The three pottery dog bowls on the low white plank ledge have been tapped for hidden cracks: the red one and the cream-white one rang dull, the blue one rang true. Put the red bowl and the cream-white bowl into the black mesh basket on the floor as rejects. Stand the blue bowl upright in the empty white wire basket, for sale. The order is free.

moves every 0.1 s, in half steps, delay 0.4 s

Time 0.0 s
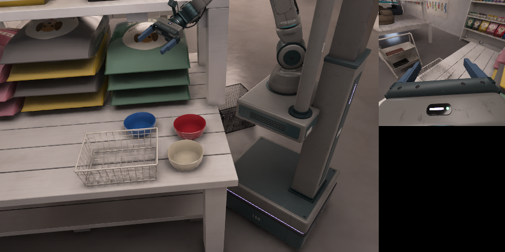C537 R459608520434530431425483564110e567537545

hold
R498512499501502498500
R495534496503506497489
R492562494505510497500
R488588493508512494489
R485606490509514492500
R484614492510516490490
R484616492510518490500
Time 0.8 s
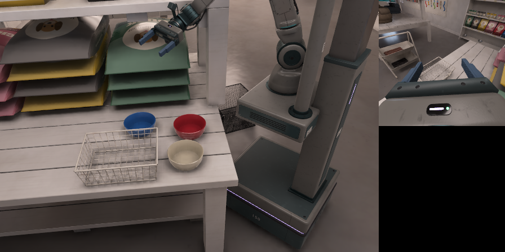C537 R458614519432532434427483567099e564538545

R484616492509516492490
R484616492509516492500
R482616493509516492489
R482614493508514491500e427554469
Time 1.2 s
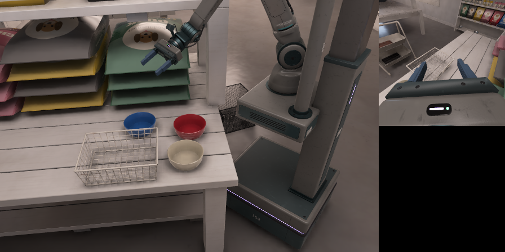C537 R455636517428540444434483573078e553544545

R481614495508514491490
R481614495508514491500
R481614495508512491500
R478610498506510492500
